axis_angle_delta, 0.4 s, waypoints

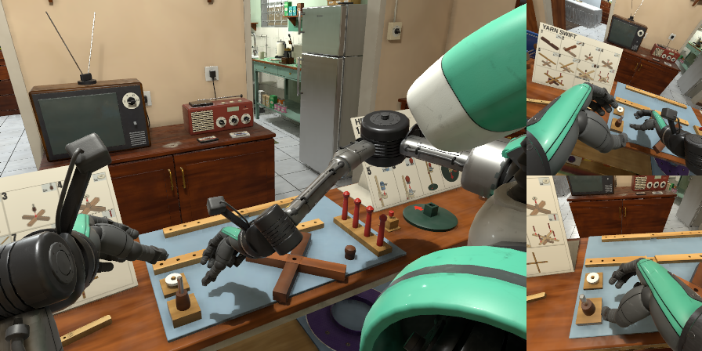R 529 96 100, 40 44 -80, 73 -69 -1, 42, tips 15 18 124, 24 75 125, 6 76 125, -10 40 66, -21 39 59. L 441 262 285, 7 -79 -61, -100 -9 0, 48, tips 15 -15 124, 21 -78 125, 4 -78 125, -12 -79 122, -27 -81 109. Base. Camera 62 443 552, 61 -68 -40, -75 -66 -2

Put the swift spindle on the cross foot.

right position: 0.9 3.3 -1.3; rotation: 0.51 -0.71 0.49 6.4; gripper: 4.2; thumb: 0.0 0.0 0.0; index: 0.0 0.0 0.0; middle: 0.0 0.0 0.0; ring: 0.0 0.0 0.0; little: 0.0 0.0 -0.1
left position: 0.0 0.0 0.0; gripper: 4.8; thumb: 0.0 0.0 0.0; index: 0.0 0.0 0.0; middle: 0.0 0.0 0.0; ring: 0.0 0.0 0.0
base: 0.0 0.0 0.0
